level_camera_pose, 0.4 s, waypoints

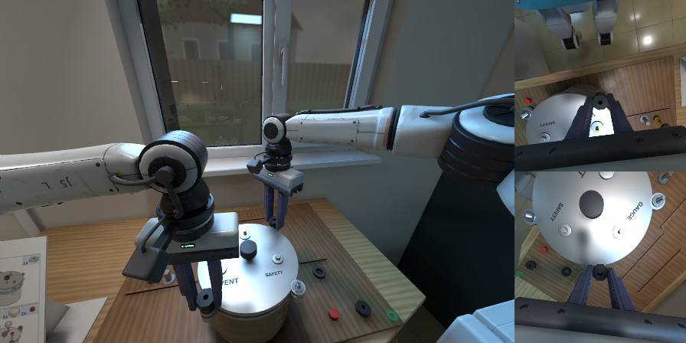R 49 327 392, 0 100 1, -65 0 76, 32. L -91 328 186, 0 100 0, -99 0 -11, 31. Base. Camera 513, 0 41 91, 100 0 0
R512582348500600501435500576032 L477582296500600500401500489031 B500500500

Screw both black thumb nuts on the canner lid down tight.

R512582348500600501518499598023 L477582297500600500428500570022
